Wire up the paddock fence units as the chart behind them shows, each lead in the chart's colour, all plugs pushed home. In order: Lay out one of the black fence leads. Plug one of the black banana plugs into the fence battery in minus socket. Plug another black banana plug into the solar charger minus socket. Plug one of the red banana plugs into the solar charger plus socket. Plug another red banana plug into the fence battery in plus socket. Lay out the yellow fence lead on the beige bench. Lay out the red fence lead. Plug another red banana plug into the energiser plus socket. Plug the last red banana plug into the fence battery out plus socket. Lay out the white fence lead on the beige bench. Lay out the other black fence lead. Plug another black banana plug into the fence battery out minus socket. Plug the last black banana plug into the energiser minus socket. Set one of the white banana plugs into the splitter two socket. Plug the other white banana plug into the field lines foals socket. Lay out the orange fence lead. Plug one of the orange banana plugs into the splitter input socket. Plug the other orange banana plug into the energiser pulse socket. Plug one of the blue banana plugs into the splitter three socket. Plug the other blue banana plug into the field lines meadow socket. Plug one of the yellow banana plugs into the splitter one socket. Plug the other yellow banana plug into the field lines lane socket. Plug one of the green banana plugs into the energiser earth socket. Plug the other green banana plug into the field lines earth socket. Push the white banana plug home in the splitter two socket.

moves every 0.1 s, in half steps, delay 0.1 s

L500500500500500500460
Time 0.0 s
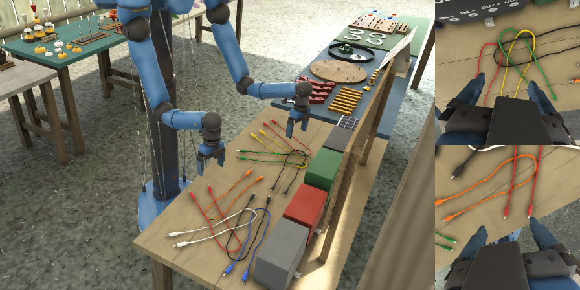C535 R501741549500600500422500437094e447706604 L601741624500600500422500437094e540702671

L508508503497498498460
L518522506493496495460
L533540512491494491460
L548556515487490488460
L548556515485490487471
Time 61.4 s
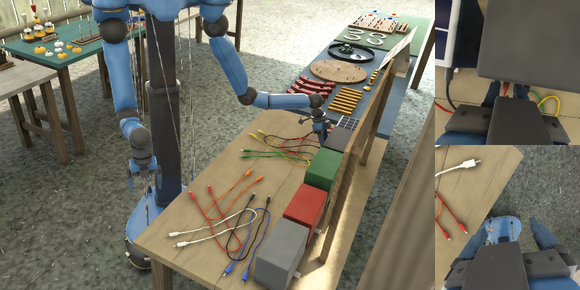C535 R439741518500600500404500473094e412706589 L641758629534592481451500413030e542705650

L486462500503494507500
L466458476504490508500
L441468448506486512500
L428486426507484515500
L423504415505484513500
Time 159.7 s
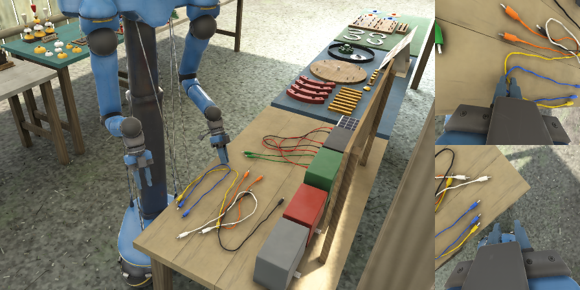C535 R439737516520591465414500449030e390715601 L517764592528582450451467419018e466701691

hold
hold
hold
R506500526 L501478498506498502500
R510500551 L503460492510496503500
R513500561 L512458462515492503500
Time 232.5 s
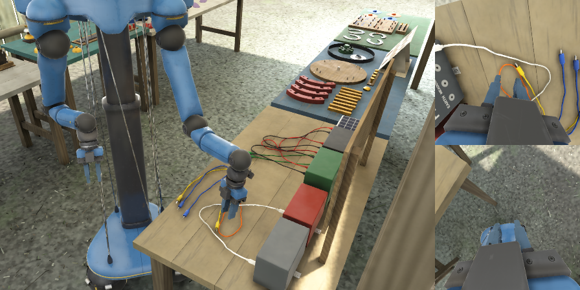C535 R387744529511591461404500473030e326706608 L518747492487598489440501580030e484700565

L507522493500498500492
L516542494500494500500
L521556495500492500500
L521560491500492500500
L517562490502492501500
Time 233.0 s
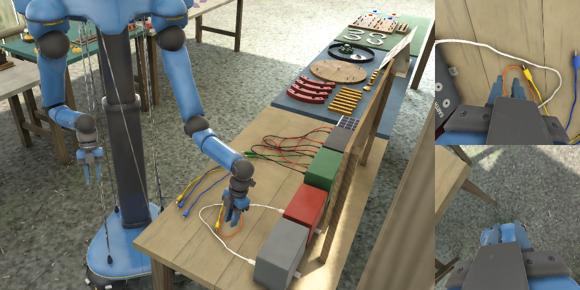C535 R387744528511591461404500473030e327706608 L521757490487598489436500577022e485698564

L514556490500494500500
L508546496
L503534500498500499478
L500520503500500500500
hold
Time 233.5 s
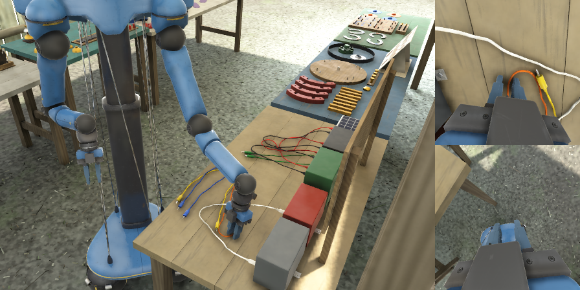C535 R387744528511591461404500473030e327706608 L524770488487598489434500575022e488695561

hold
hold
hold
hold
hold
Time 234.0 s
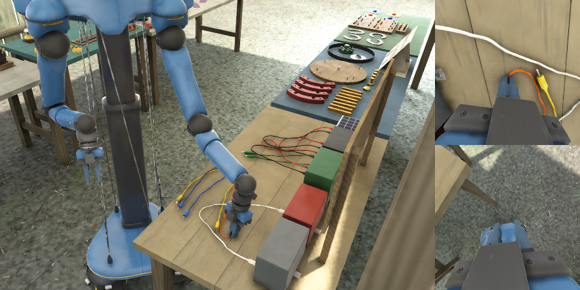C535 R387744528511591461404500473030e327706608 L524770488487598489434500575004e489695560

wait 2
L498482499492500494500
L498458499482500487500
L499430502480500486500
L499410502482500487500
L499400502483500486500
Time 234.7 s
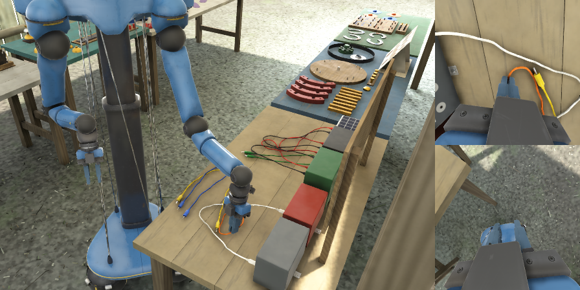C535 R387744528511591461404500473030e327706608 L524762488494598479434512574003e483701568

L500398500483498486500
L498398499482498487500
L498398499482500487500
L500398500483500486500
L500398500483498486500
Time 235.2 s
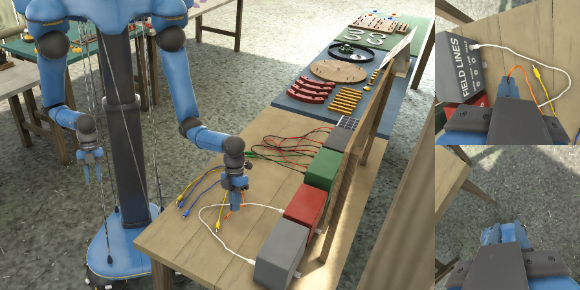C535 R387744528511591461404500473030e327706608 L523734489507593463436533570003e479706574

L498400499483498486500
L498400499482498487500
L500398500482498487500
L500400500483498486500
L500400500483498486500
